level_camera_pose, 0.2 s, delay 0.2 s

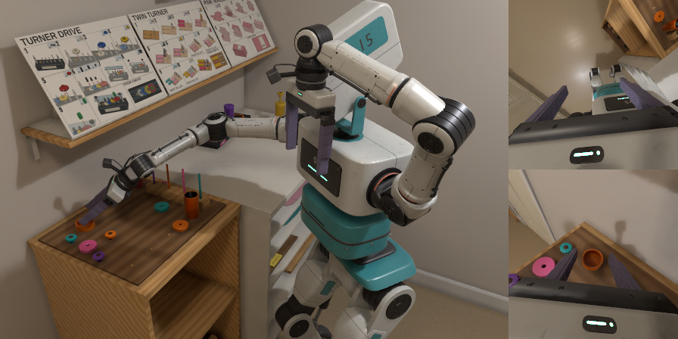R -544 813 1182, -76 65 -7, -9 0 100, 76. L 120 451 891, 0 100 0, -42 0 91, 128. Base. Camera 876, 0 48 88, 100 0 0
R364703545424565493491500600076 L530613473500600500458500591128 B500500500

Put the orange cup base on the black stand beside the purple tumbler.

R364703546424564493491500600076
